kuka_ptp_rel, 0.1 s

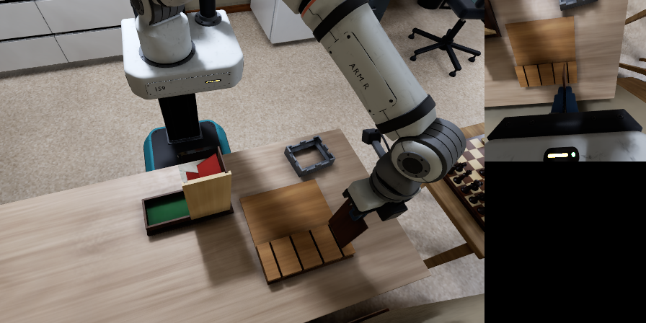R joints -27 53 64 -1 64 25, 675 309 188, 0 -1 -100, -4 100 -1, 3. Torso joints 515. Base. Camera 818 1 709, -51 18 -84, 26 97 5

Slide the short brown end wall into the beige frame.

PTP_REL {A1 0.81, A2 -3.06, A3 3.22, A4 0.00, A5 -0.14, A6 -0.81}
GRIP(0.1)
